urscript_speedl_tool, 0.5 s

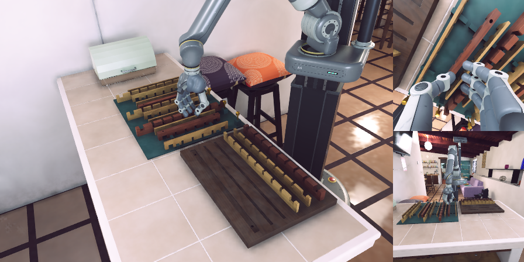R -56 698 1135, -4 100 2, -85 -4 52, 13, tips 0 -19 176, 30 18 179, 0 17 178, -30 17 178. Base. Camera 794, -4 58 81, 100 6 0

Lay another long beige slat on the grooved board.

speedl(in_tool([-0.092, 0.226, 0.011, 0.02, -0.03, 0.64]), a=5)
rq_move(233)
set_thumb([0.000, 0.000, 0.000])
set_index([0.000, 0.000, 0.000])
set_middle([0.000, 0.000, 0.000])
set_ring([0.000, 0.000, 0.000])
set_base([0.000, 0.000, 0.000])
